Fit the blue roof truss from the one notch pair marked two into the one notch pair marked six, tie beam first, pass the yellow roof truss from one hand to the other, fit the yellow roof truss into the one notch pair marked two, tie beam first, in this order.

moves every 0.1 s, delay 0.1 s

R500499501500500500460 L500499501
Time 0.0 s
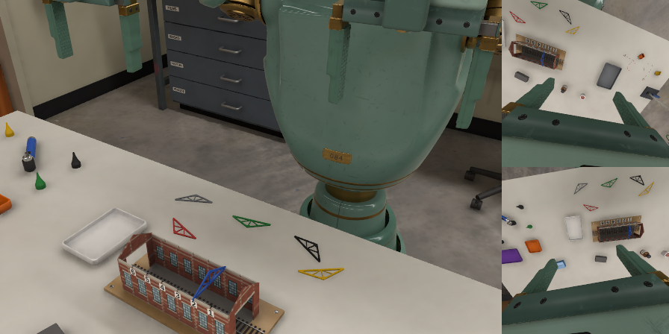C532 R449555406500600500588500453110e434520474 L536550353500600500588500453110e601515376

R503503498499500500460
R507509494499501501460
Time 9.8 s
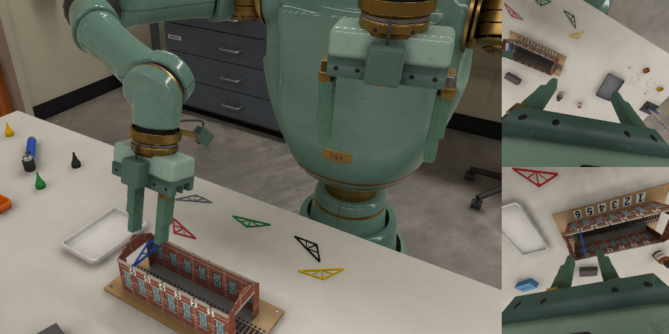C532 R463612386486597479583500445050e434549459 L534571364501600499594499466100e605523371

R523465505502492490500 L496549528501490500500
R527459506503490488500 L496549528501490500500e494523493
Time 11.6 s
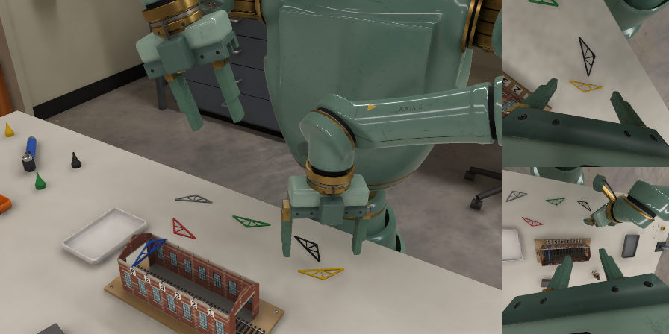C532 R489571391532594491590467472050e438534458 L529630393500600500600500503100e592551368

L501506498
L502511497500499500500
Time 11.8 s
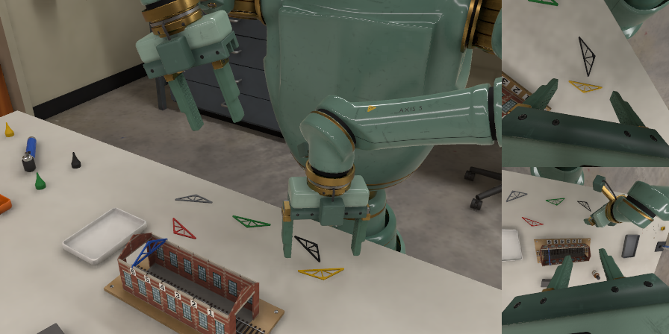C532 R489571391532594491590467472050e438534458 L529631392500600500600500503093e592552368

L502515496
L501514497500499500500
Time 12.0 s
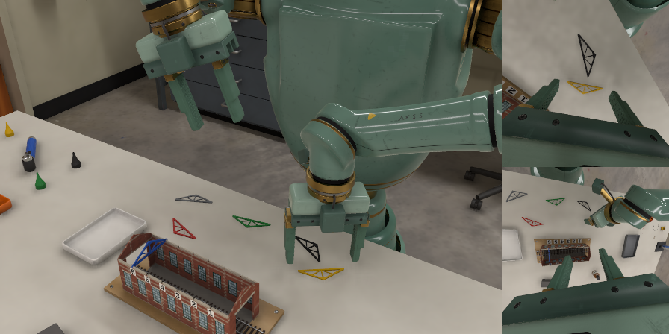C532 R489571391532594491590467472050e438534458 L530635391500600500600500504093e593554368

L500511499
L500508500
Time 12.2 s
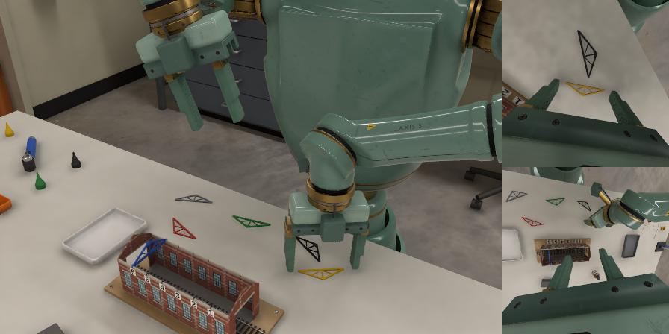C532 R489571391532594491590467472050e438534458 L530637391500600500600500505093e592556368

L501505500
L501502500
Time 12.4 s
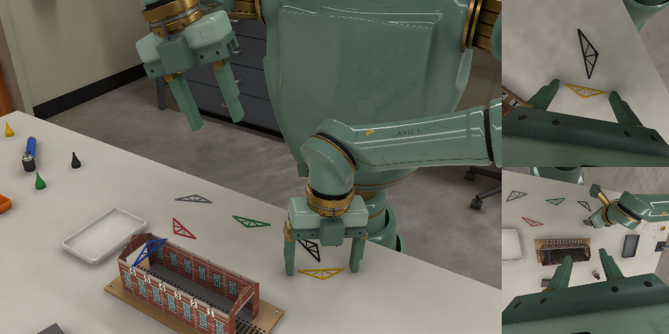C532 R489571391532594491590467472050e438534458 L530639391500600500600500505093e592557368

L500501500
hold
hold
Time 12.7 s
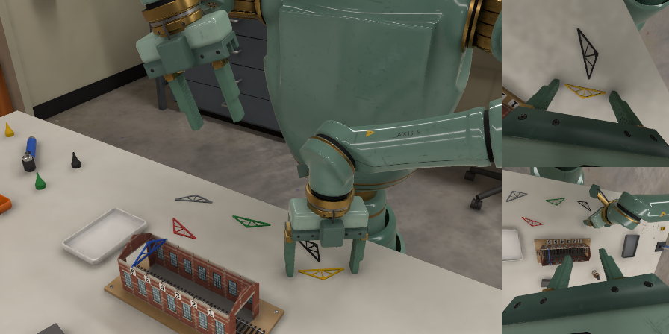C532 R489571391532594491590467472050e438534458 L530639391500600500600500505093e592557368

L500501500500500501477
hold
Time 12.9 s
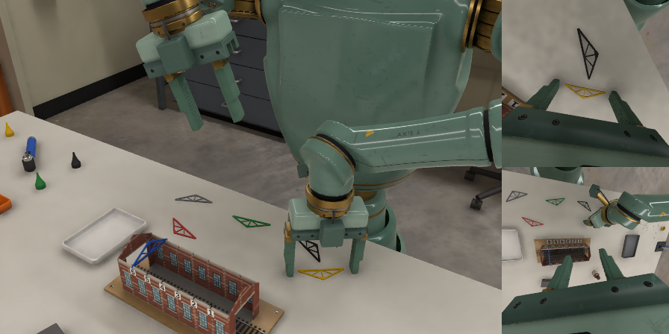C532 R489571391532594491590467472050e438534458 L530639391500600500600500505078e593557368

hold
hold
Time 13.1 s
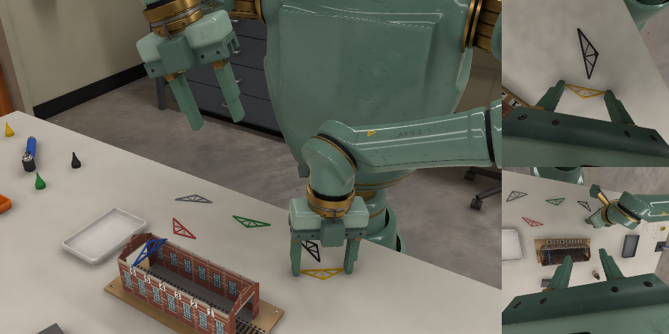C532 R489571391532594491590467472050e438534458 L530639391500600500600500505074e593557368

L500500500500500500500
L500500500500500500495
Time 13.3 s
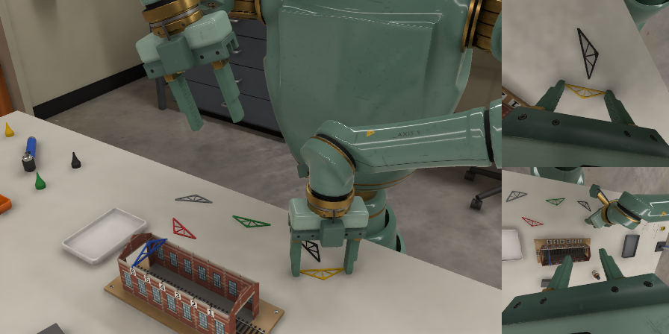C532 R489571391532594491590467472050e438534458 L530639391500600500600500505074e592557368

hold
hold
L501497501
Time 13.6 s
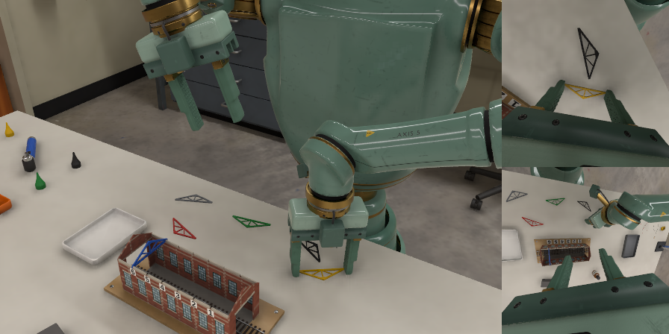C532 R489571391532594491590467472050e438534458 L530639391500600500600500505074e592557368

L501494501
L500487500
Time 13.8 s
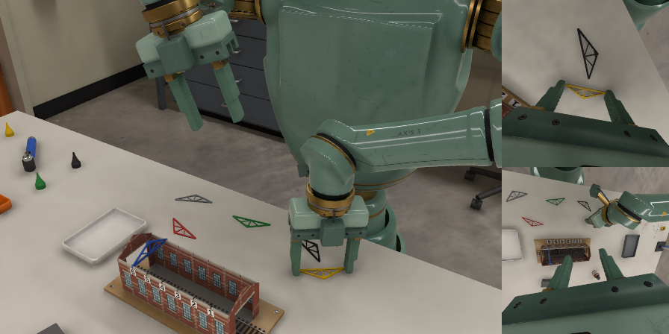C532 R489571391532594491590467472050e438534458 L530637391500600500600500505074e593556368

L500483500500500501500
L497485500499503503500
